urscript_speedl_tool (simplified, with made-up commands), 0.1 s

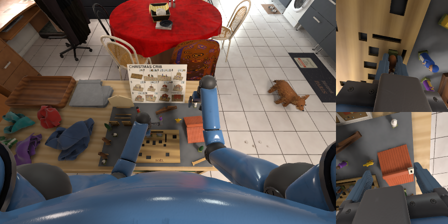R 186 700 456, 0 99 10, 100 0 0, 94. L -130 856 324, 0 100 0, 0 0 100, 17. Base. Head 0 60. Camera 910, 0 87 50, 100 0 0

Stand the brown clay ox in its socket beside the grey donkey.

right: speedl(in_tool([0.000, 0.000, 0.000, 0.00, 0.00, 0.00]), a=5)
right: rq_move(0)
left: speedl(in_tool([-0.001, 0.000, 0.024, 0.00, 0.00, 0.00]), a=5)
left: rq_move(254)
set_base([0.000, 0.000, 0.00])
set_head([0.00, 0.00])
